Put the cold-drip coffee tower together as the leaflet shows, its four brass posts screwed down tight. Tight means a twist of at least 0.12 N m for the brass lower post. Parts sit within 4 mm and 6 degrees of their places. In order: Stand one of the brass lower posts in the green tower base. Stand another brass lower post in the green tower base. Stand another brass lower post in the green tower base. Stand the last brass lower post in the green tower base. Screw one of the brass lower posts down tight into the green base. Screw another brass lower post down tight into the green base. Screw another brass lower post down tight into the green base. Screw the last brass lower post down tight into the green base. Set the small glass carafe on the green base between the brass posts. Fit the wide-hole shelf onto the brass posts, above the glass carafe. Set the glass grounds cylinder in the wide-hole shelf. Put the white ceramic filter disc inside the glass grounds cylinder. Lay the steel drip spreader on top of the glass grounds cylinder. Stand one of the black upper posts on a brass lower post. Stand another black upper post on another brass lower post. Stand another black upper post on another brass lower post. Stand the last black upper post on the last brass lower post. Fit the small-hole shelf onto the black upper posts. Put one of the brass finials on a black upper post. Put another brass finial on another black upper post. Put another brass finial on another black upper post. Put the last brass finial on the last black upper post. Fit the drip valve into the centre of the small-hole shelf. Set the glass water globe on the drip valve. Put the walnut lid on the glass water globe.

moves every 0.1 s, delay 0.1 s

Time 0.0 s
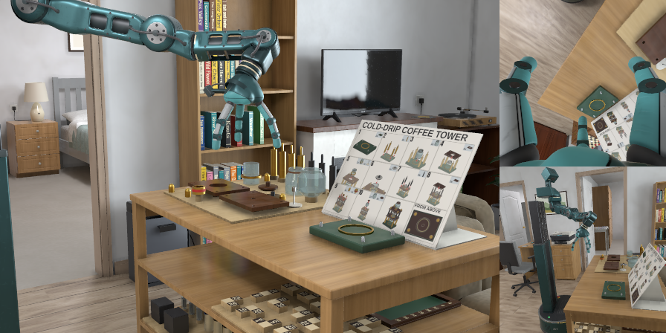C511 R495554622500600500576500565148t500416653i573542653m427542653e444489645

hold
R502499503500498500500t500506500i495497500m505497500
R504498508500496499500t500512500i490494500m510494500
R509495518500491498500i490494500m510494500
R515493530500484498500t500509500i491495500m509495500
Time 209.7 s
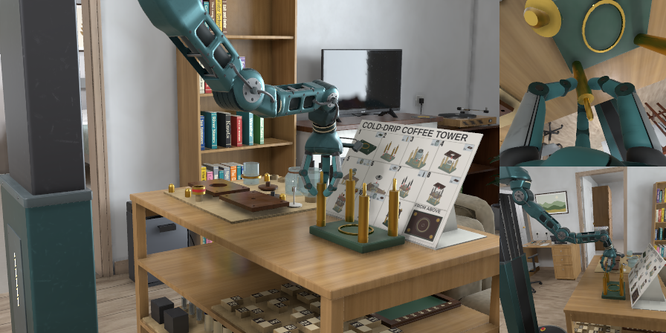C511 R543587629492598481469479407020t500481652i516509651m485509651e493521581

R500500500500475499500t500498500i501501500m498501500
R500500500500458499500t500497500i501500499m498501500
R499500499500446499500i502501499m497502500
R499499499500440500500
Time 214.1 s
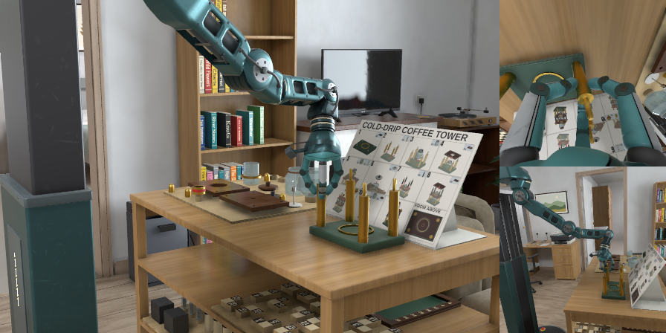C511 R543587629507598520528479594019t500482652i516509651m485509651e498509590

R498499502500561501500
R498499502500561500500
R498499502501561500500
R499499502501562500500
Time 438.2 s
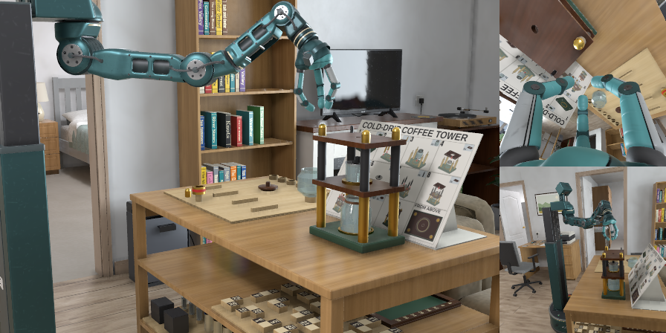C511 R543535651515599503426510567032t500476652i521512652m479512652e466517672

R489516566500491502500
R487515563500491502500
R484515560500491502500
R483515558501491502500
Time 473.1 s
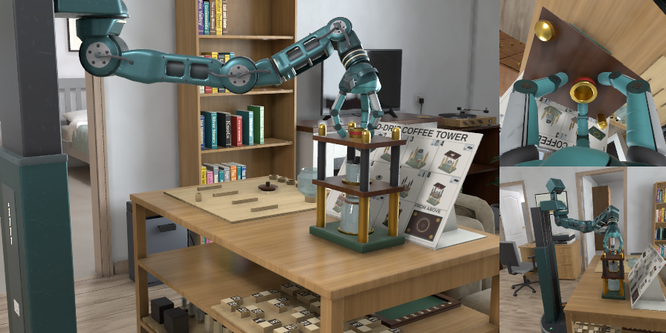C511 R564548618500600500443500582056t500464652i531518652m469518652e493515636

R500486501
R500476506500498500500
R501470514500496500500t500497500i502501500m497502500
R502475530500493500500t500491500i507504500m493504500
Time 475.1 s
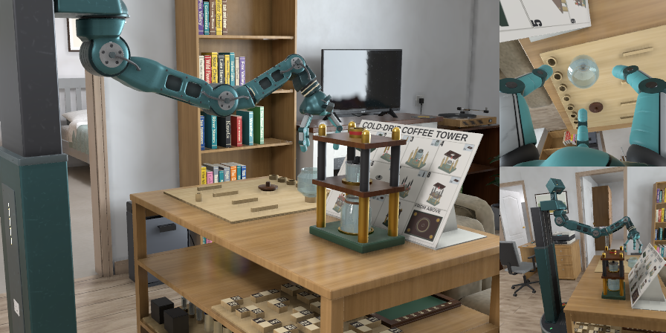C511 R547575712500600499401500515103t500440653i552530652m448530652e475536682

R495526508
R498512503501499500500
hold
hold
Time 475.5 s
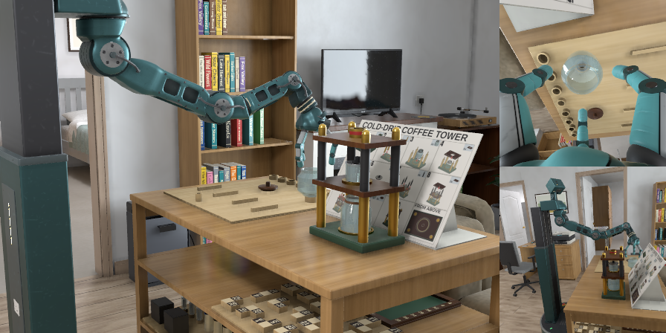C511 R545582715500600500401500512103t500440653i552530652m448530652e474538682

hold
hold
R501508500500501499500
R501517500
R501524500
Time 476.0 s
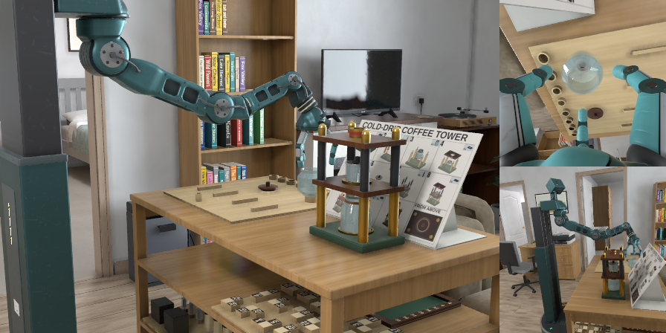C511 R546584714500600500401500513104t500440653i552530652m448530652e473540682

R501526500
R500526500
R499523500t500504500i497498500m503498500
R500514500t500510500i492496500m508495500
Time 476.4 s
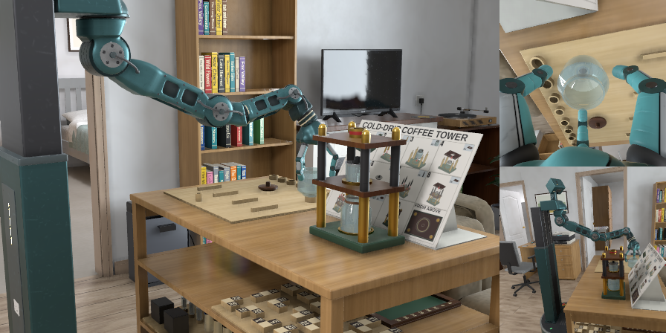C511 R546593715500600500401500513104t500440653i552530652m448530652e473541682

R500507500t500513500i489494500m511494500
Ri489494500m511494500
R500501500t500504500i496497500m505497500
Rt500502500i496498500m504497500
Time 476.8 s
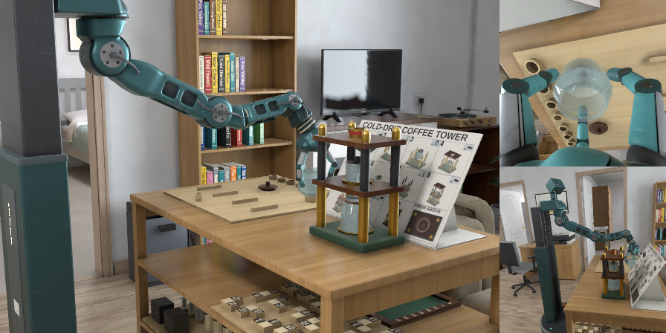C511 R546597715500600500401500513083t500451653i543525652m457525652e472542682

Rt500512498i485491497m515491497
Rt500521495i474485493m526485493
Rt500523494i470483491m529483491
Rt500522495
hold
R500498500
R500493500
R500485500
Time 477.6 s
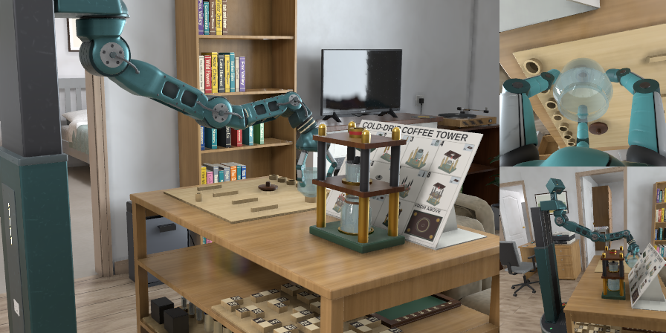C511 R546597715500600500401500513079t500453652i542524652m458524652e472542682

R500472500
R501460499
R504451493500502500500
R507447485500504501500
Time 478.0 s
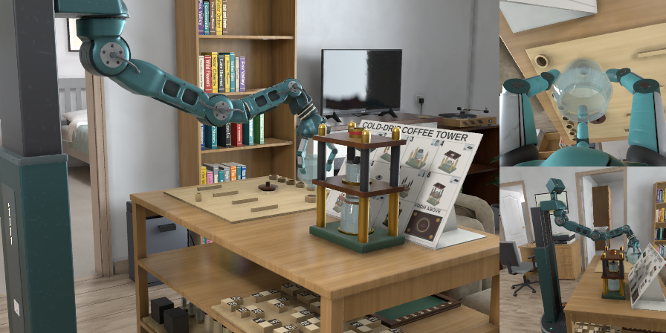C511 R546582714501600500401501514079t500453652i542524652m458524652e474539682

R513445474500506500500
R516447465500507500500
R518452459500509500500
R518457456500510501500
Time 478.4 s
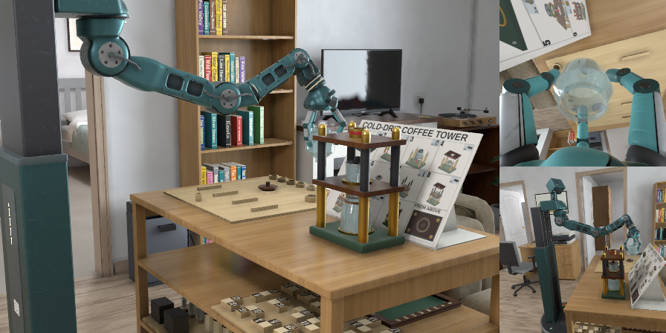C511 R551563703501600500402501522079t500453652i542524652m458524652e479532679

R518460451499511501500
R518460446499511500500
R516460443500512500500
R514460442500512500500
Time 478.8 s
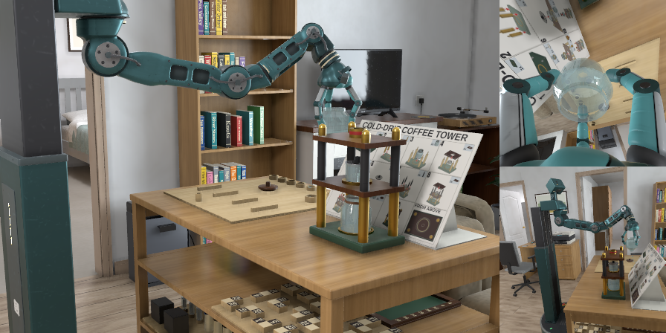C511 R560544679500600500408500539079t500453652i542524652m458524652e488518667

R511461444500512500500
R509463446500511500500
R507466444500511500500
R506470440499512500500
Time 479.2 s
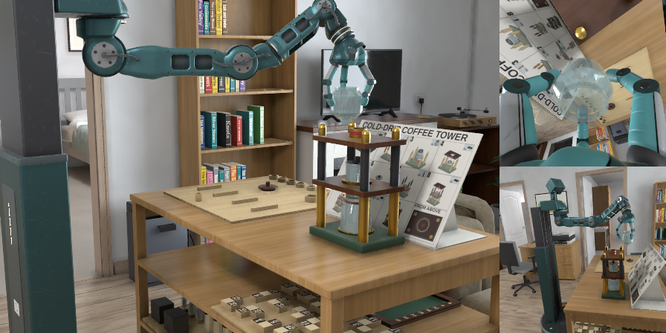C511 R563531659500600501415500552079t500453652i542524652m458524652e492508658

R503478435499513500500
R500486433499514499500
R498495439500513499500
R497500450500510500500
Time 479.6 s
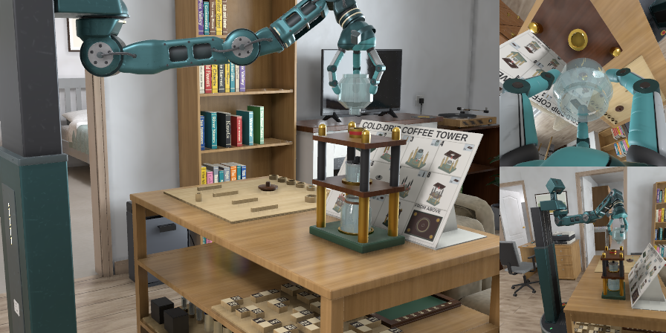C511 R564523629501600500428500569079t500453652i542524652m458524652e494498641

R497504466500507500500
R498505480499504500500
R499503492
hold
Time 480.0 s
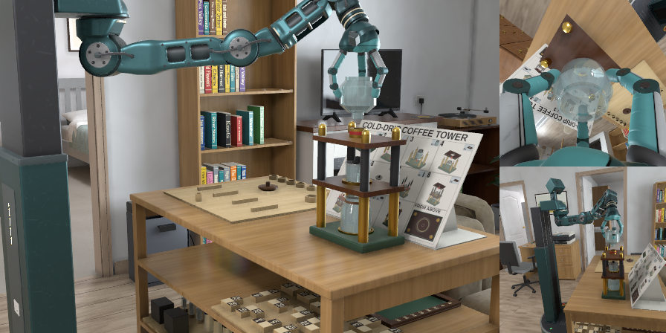C511 R563525619500600500433500574079t500453652i542524652m458524652e494499636

R499500501500500500500
hold
hold
R500499500
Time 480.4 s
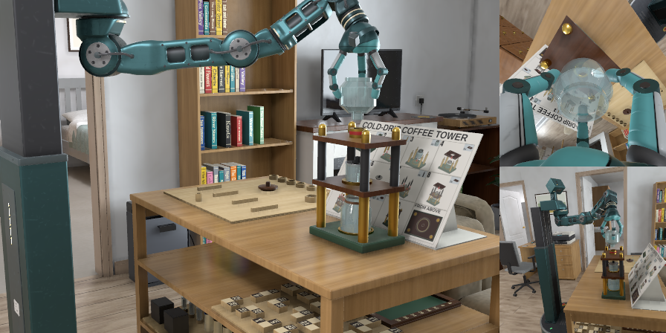C511 R563525619500600500433500574079t500453652i542524652m458524652e494499636

hold
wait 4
R499499501
hold
hold
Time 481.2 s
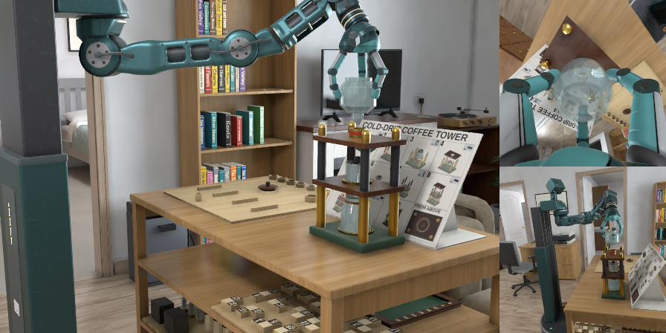C511 R563525619500600500433500574079t500453652i542524652m458524652e494499636

hold
R500503500
R501506500
R502508500
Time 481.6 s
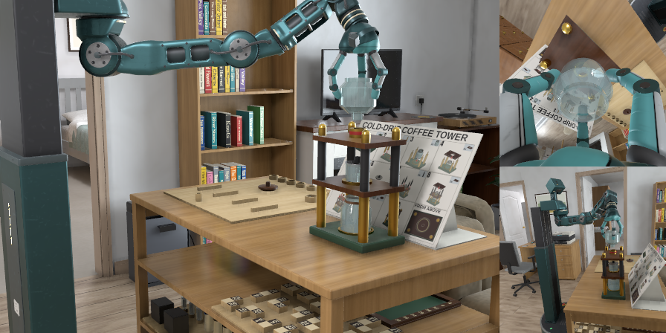C511 R563526619500600500433500574079t500453652i542524652m458524652e494500636

R501507500
R500507500
R500506500
R500506500
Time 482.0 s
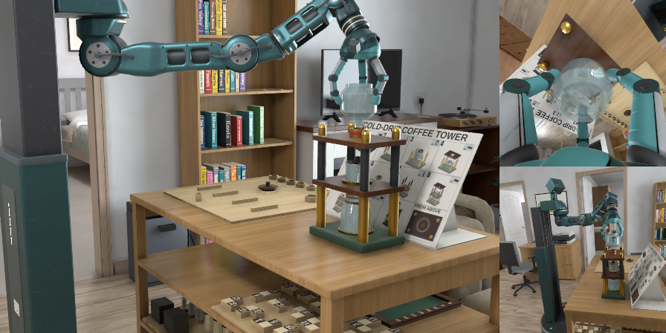C511 R564529619500600500433500574079t500453652i542524652m458524652e494502636

R500505500
R500505500
R499505500
R499506500
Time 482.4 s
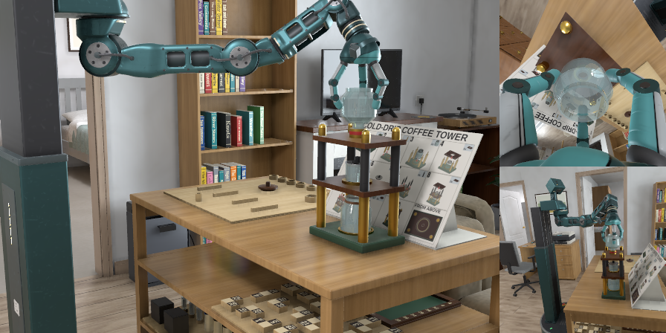C511 R564531619500600500433500574079t500453652i542524652m458524652e494504636

R499507500
R500505500
R500504500
hold
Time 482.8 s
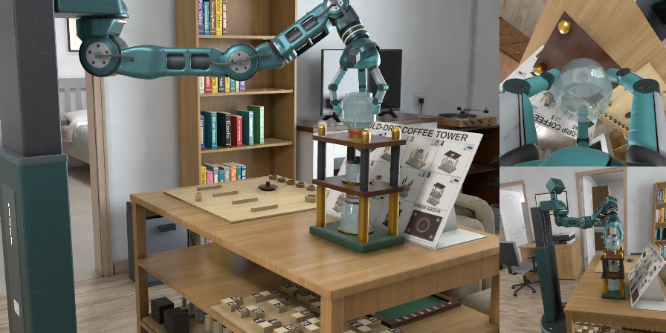C511 R564534619500600500433500574079t500453652i542524652m458524652e493507636

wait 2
Rt500516497i478488495m522487495
Rt500505499i492496499m508496499
Rt500499500i501500500m499500500
Rt500499500
Rt500499500i501501500m499501500
Rt500498500i502501500m498501500
Rt500494500i505503500m495503500
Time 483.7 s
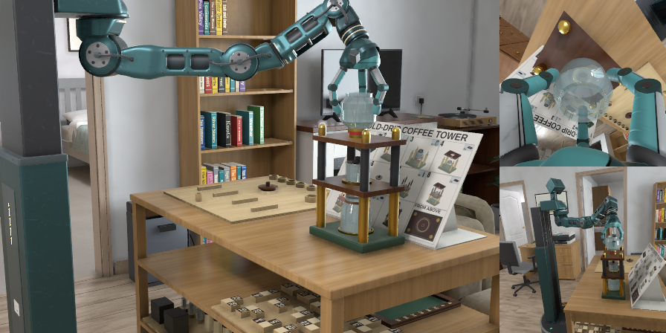C511 R564534619500600500433500574084t500450652i544525652m456525652e493507636

Rt500488500i509505500m490506500
Rt500491500m492504500
Ri505503500
hold
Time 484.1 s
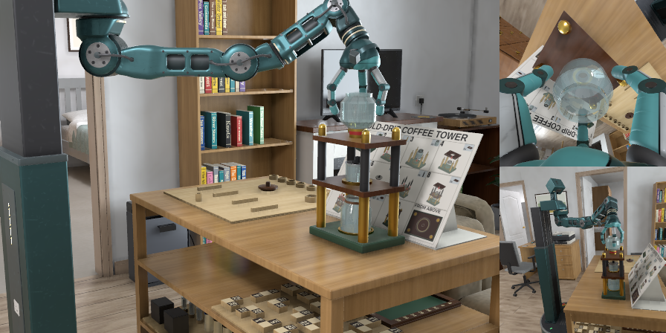C511 R564534619500600500433500574103t500440652i551530652m448530652e493507636

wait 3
R500499501
R500493501
R500484500
R500469500
R500458502t500505500i497498500m503498500
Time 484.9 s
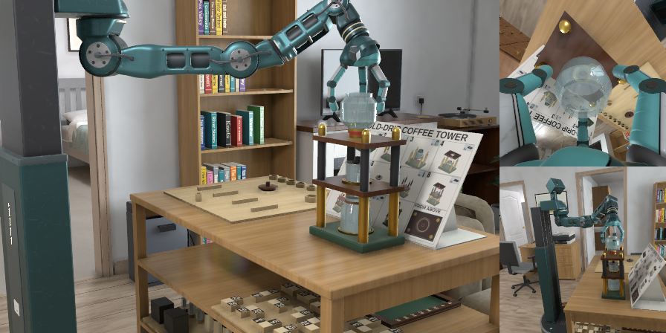C511 R564530619500600500433500574104t500440652i552530652m448530652e494501636

R500462512501497500500t500510500i492496500m508495500
R501476524501494500500t500513500i489494500m511493500
R503499540500490500500i489494500m511494500
R505517553499487500500t500507500i489494500m511494500
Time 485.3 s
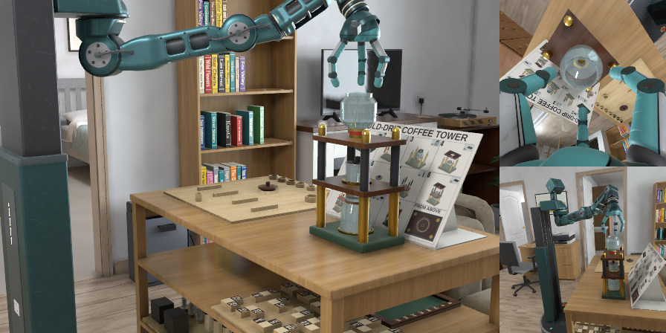C511 R564517625500600501429500570085t500450652i545526652m456526652e493490640

R503530562500485500500t500509500i490494500m510494500
R500533565500484500500t500511500i490494500m510494500
R495535567500483500500t500511500i490494500m510494500
R492535568500483500500t500512500i490494500m510494500
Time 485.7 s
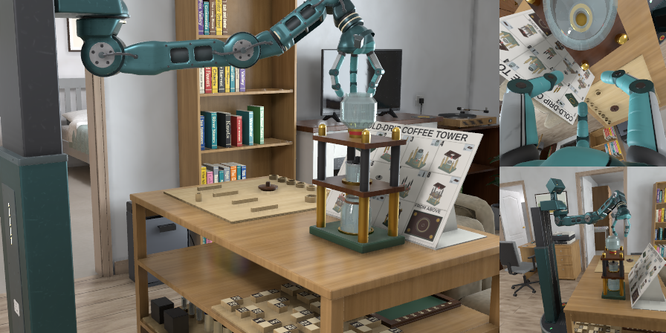C511 R565529651500600500415500553060t500461652i533519652m467519652e493506654

R490535567501483500500t500512500i490494500m510494500
R488534565501484500500t500511500i491495500m509495500
R485534563500484500500t500505499i493496498m507496498
R482534562500484500500t500501500i499499500m501500500
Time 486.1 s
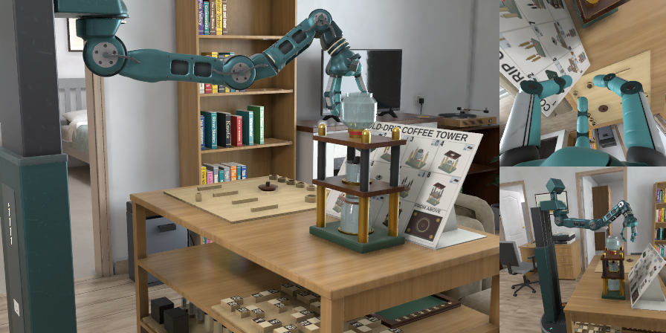C511 R561542675500600500406500534037t500474652i523513652m477513652e489516665

R479534561501484500500t500503499i497498499m503498499
R477534561501484500500t500511496i488493495m512493495
R474535561500484500500t500501500i499500500m501500500
R471537561500483500500t500506498i491495496m509495496
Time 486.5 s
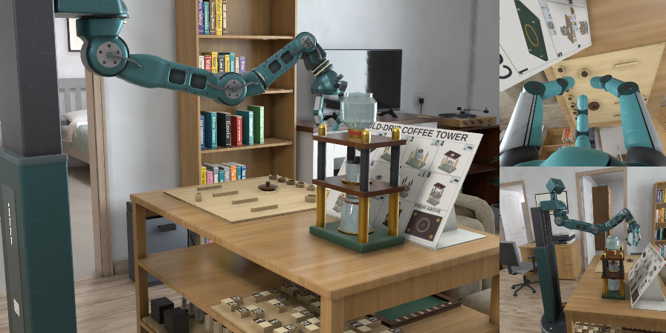C511 R552557704500600500400500508019t500481650i515509650m485508649e480528680

R469538559501483500500t500495503i506504504m494504504
R468537555501484500500i505503503m495503503
R465535552500485500500
R463535551500485500500i503502501
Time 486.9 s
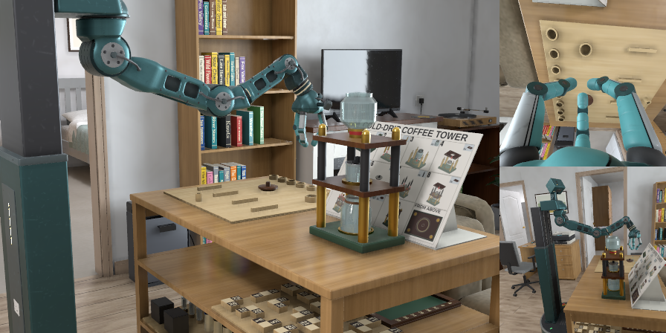C511 R539573728500600500401500485026t500478652i518510652m482510652e470537689

R462535549501484500500
R461536547501484500500
R460536543501485500500
R463534538500487500500
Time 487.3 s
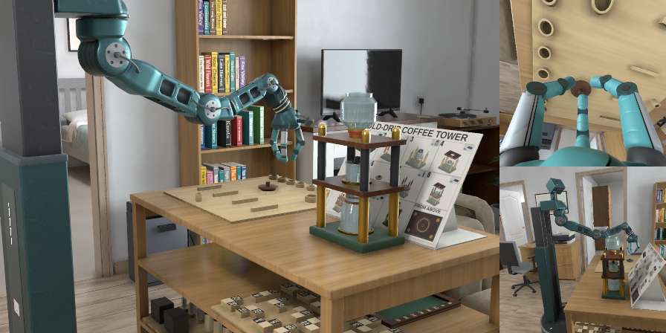C511 R525586746500600500406500465029t500477653i520511653m480511653e463541694

R474526526500491500500
R485517514501495500500
R494509505
hold
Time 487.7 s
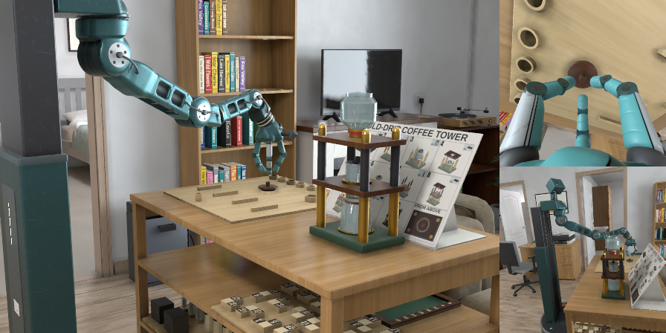C511 R514597758500600500412500453029t500477653i520511653m480511653e456543699

R501499500500500500500
hold
hold
R500500500
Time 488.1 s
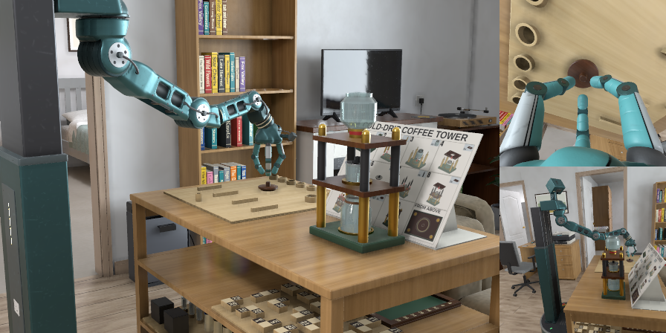C511 R513598758500600500412500452029t500477653i520511653m480511653e456544699

hold
hold
R500509499
R500517499
R499523499
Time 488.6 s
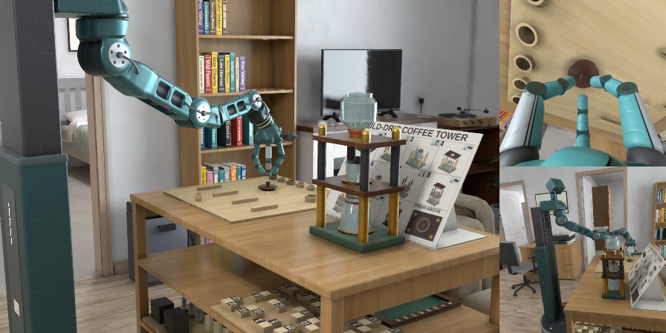C511 R514599758500600500412500452029t500477653i520511653m480511653e456544699

R500522500t500503500i497498500m503498500
R500516500t500505500i495497500m505497500
R500507501t500505500
R500502500t500505500i495497500m505497500
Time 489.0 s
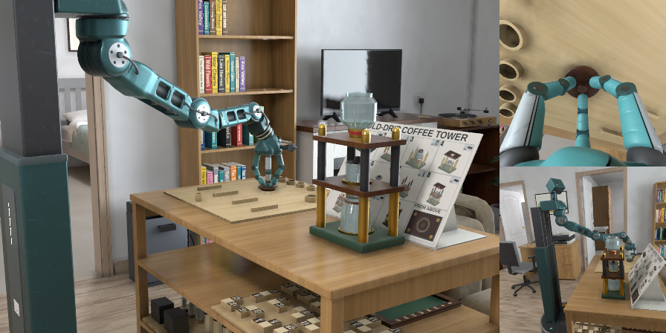C511 R513607758500600500412500452022t500481653i517510653m483510653e456543699

Rt500505500i495497500m505497500
Rt500505500i495497500m505497500
Rt500505500i495497500m505497500
R500503500t500502499i498499499m502499499
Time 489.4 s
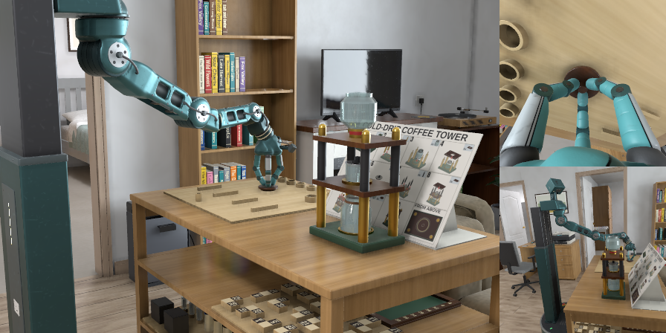C511 R513607758500600500412500452013t500485653i513507653m487508653e456544699

Rt500508496i490494494m510494494
Rt500514492i482490488m518490488
Rt500518490i478487485m522487485
R500501500
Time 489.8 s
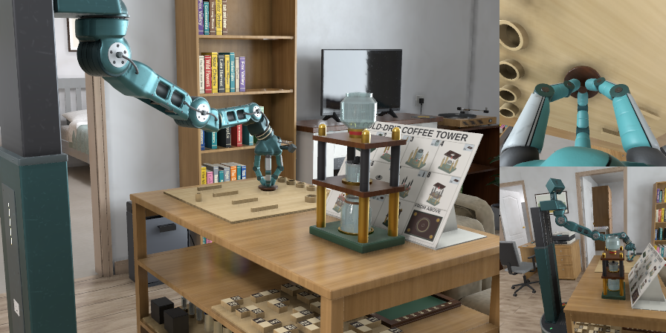C511 R513608758500600500412500452010t500487652i511507652m489507652e456543699

R500495500t500516491i479488486
R500486500
R500472500
R501460498
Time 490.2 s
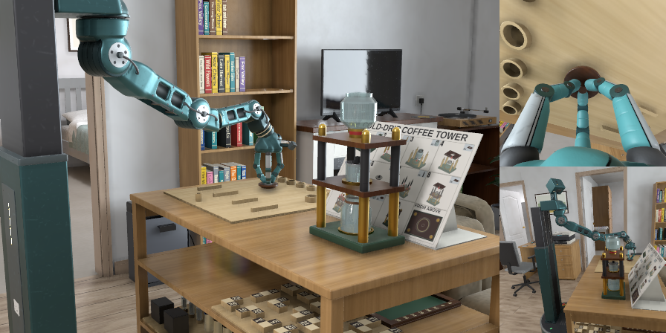C511 R513602758500600500412500452009t500487652i511506652m489507652e456544698

R508452492500502500500
R517450483500505500500
R529455472500508500500
R537462462499510501500
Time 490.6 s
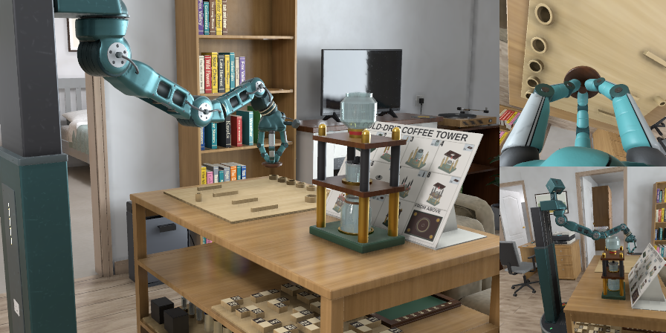C511 R518585753501600501410501456009t500487652i511506652m489507652e458543698

R541466455499512501500
R540467451500512500500
R538467449500512500500
R536466448500513500500
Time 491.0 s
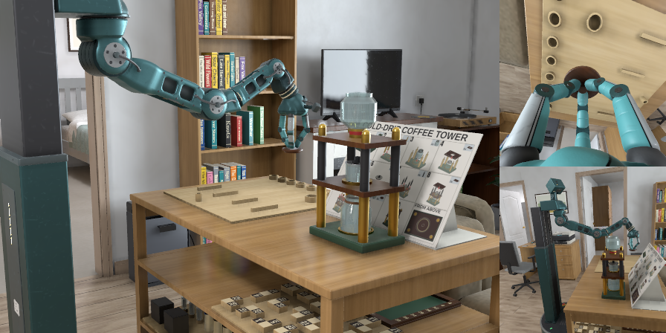C511 R534571734500600501404500472009t500487652i511506652m489507652e468537691

R535467446499513500500
R533467444499513500500
R531466441500513500500
R529465438500513500500
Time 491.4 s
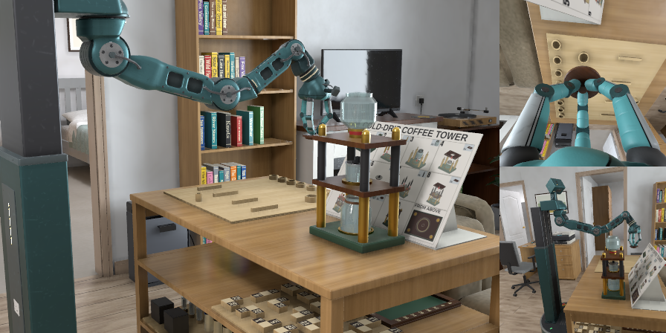C511 R550555708500600500400500493009t500487652i511506652m489507652e480527679

R525465437500513500500
R522466438499513500500
R519467439499513500500
R517467439499512500500
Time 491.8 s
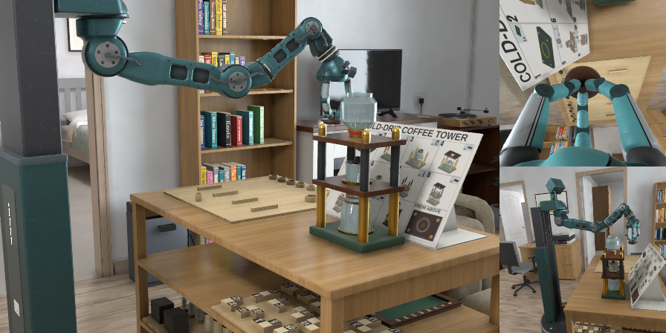C511 R559542686500600500400500509009t500487652i511506652m489507652e487520670

R513467438500512500500
R511467437500512500500
R508467436500513500500
R506467436499513500500
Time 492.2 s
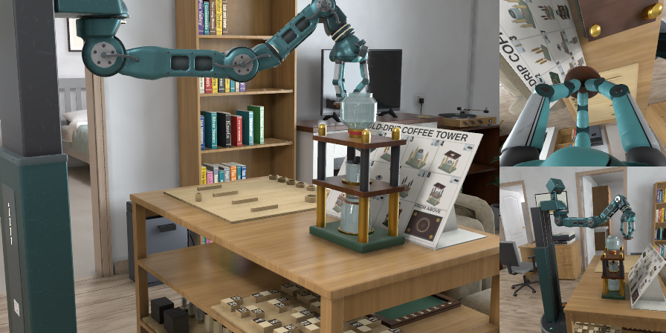C511 R564527656500600501404499529009t500487652i511506652m489507652e493505653

R503467434499513499500
R501469433500513499500
R498477438500512500500
R496486447500510500500
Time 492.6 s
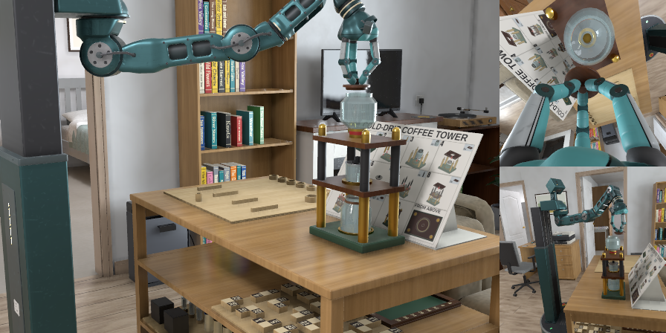C511 R565516632500600501410500544009t500487652i511506652m489507652e493496642

R497495465499507500500
R498500481499504500500
R499501493499502500500
hold
